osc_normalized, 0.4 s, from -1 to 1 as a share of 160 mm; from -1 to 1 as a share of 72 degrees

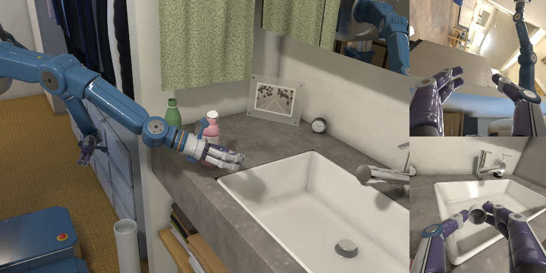R 657 -833 938, 80 -51 -31, -47 -86 21, 23, tips 0 -23 145, 12 16 147, -12 19 145. L 361 -158 693, -37 -91 18, 31 6 95, 51, tips 0 34 145, 12 -33 146, -12 -33 147. Camera 134 -1638 1495, 42 79 -45, 88 -47 0

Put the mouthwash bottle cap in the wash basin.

[-0.004, 0.000, -0.223, 0.000, 0.000, 0.000, 0.87, 0.000, 0.000, 0.000, 0.000, 0.000, 0.000, 0.000, 0.000, 0.000, 0.006, 0.000, -0.222, 0.000, 0.000, 0.000, 0.21, 0.000, 0.000, 0.000, 0.000, 0.000, 0.000, 0.000, 0.000, 0.000]
